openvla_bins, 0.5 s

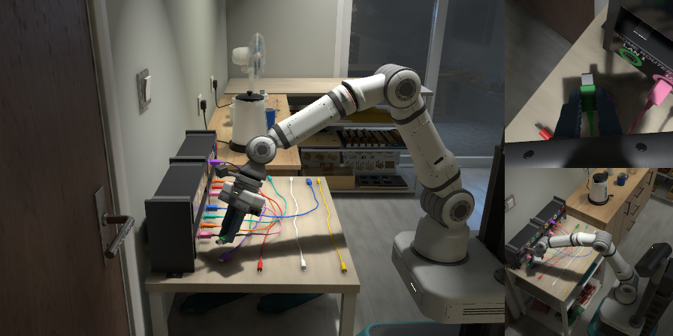R -62 164 1087, -37 93 1, -66 -27 71, 15. Base. Camera 624, -1 -93 -36

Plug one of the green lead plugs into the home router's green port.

113 135 134 128 192 152 0 128 128 128
